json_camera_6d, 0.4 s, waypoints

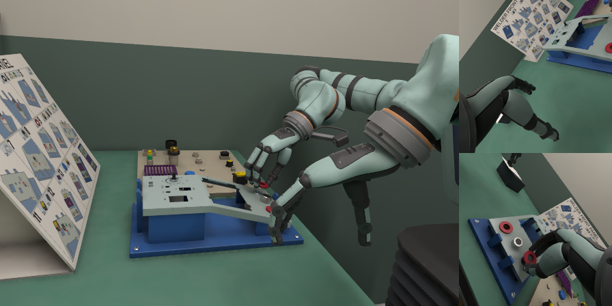R 63 55 654, -32 92 21, -78 -13 -62, 22, tips 13 22 104, 21 57 105, 5 57 105. L 101 91 376, -7 95 30, 100 7 1, 81, tips 13 10 103, 17 -88 105, 3 -88 105. Base. Camera 294, 7 -95 -29
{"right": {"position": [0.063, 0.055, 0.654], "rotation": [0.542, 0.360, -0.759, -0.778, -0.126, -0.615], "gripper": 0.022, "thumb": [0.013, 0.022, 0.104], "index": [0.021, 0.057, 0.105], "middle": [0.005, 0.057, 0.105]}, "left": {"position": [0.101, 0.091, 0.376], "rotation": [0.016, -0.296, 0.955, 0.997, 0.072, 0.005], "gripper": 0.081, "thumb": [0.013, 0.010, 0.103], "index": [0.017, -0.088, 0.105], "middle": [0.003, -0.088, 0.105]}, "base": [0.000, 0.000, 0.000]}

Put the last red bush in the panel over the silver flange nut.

{"right": {"position": [0.059, 0.064, 0.658], "rotation": [0.535, 0.366, -0.761, -0.784, -0.120, -0.609], "gripper": 0.007, "thumb": [0.014, 0.032, 0.102], "index": [0.020, 0.052, 0.104], "middle": [0.005, 0.053, 0.104]}, "left": {"position": [0.101, 0.091, 0.376], "rotation": [0.016, -0.296, 0.955, 0.997, 0.072, 0.005], "gripper": 0.081, "thumb": [0.013, 0.010, 0.103], "index": [0.017, -0.088, 0.105], "middle": [0.003, -0.088, 0.105]}, "base": [0.000, 0.000, 0.000]}
